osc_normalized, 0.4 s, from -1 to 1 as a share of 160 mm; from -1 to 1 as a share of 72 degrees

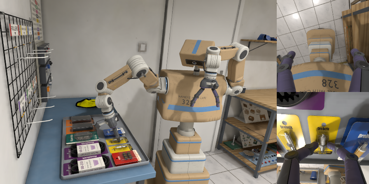R 256 -507 21, -7 33 -94, -98 -22 0, 18, tips 0 -18 145, 0 17 146. L 281 -42 238, 0 0 -100, 0 -100 0, 126, tips 0 75 146, 0 -74 147. Base. Camera 1189 -555 566, -95 15 -28, 13 99 7

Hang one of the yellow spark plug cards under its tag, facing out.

[0.001, -0.006, 0.057, 0.000, 0.000, 0.000, 0.98, 0.000, 0.072, -0.040, 0.000, -0.100, -0.065, 0.002, -0.004, -0.001, 0.000, 0.000, 0.000, -1.00, 0.000, 0.000, 0.000, 0.000, 0.000, 0.000, 0.000, 0.000, 0.000]
